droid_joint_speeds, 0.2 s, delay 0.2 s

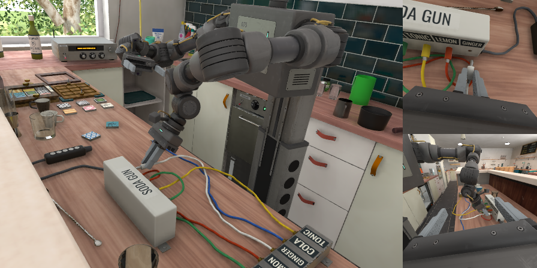R joints 44 46 -37 107 -51 38 -137, 472 -125 276, -12 99 -7, 97 13 21, 110. L joints 90 13 -119 109 -72 -44 16, 553 139 63, 58 7 -81, 13 -99 0, 14. Torso joints 848. Camera 775 854 526, -44 -79 -43, -89 45 9

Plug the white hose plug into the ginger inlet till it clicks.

[-0.02, -0.01, -0.02, -0.02, 0.00, 0.00, -0.05, 0.00, 0.06, -0.08, -0.21, -0.09, 0.19, 0.03, 0.03, 1.00, 0.017]
